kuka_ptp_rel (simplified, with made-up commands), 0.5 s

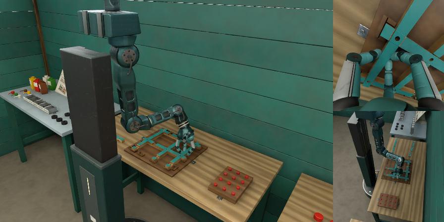R joints 20 -3 101 -38 -84 -113, 342 -169 29, -2 -1 -100, -2 100 0, 17, tips 0 -26 152, 11 6 148, -10 6 149. Torso joints 822. Base. Camera -639 -831 836, 70 57 -43, 64 -77 2

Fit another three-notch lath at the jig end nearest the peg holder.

PTP_REL {A1 0.80, A2 0.18, A3 -0.30, A4 0.22, A5 0.58, A6 -0.55}
GRIP(21.1)
SET_thumb({thumb_x 0.0, thumb_y -30.0, thumb_z 14.5})
SET_index({index_x 2.2, index_y 15.1, index_z 3.1})
SET_middle({middle_x -6.4, middle_y 16.2, middle_z 6.0})
